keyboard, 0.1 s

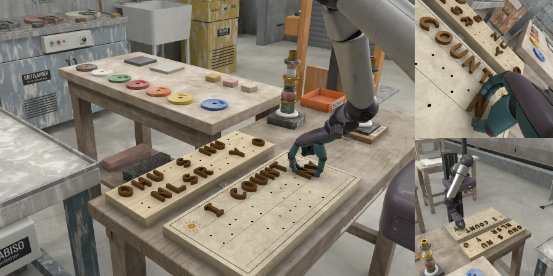R 280 556 981, 0 100 0, -84 0 54, 44, tips 15 15 124, 24 76 125, 6 72 125, -11 43 56, -22 42 51. Base. Camera 601, 0 43 90, 100 -1 0

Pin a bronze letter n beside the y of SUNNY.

> r6 z10 thumb 0 -2 0 index 0 3 0 middle 0 6 0 ring 0 -1 1 little -1 -1 0
